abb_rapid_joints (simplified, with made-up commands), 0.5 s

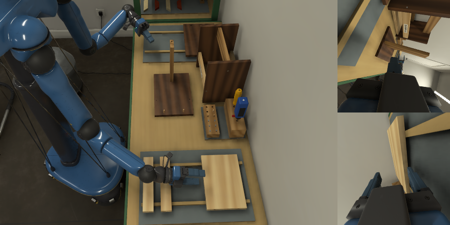R joints 36 18 68 74 -37 10, 670 -484 73, 97 1 -22, -22 0 -97, 75. L joints 47 2 106 73 -104 14, 459 318 144, 58 -74 -34, 21 -27 94, 0. Torso joints 715. Base. Camera 527 -1026 1278, 1 59 -80, 100 -2 0
T_ROB_R: MoveAbsJ [36.0,17.9,67.7,74.3,-36.9,10.3], v10, fine, tool0;
T_ROB_R: g_MoveTo 74.8;
T_ROB_L: MoveAbsJ [47.0,2.2,105.7,73.1,-103.8,13.9], v10, fine, tool0;
T_ROB_L: g_MoveTo 0.0;
Set_torso [714.8];
Set_base [0.0,0.0,0.0];

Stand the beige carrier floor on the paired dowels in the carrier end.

T_ROB_R: MoveAbsJ [34.4,22.2,58.9,79.5,-34.7,3.5], v80, fine, tool0;
Set_base [-0.1,0.0,0.0];
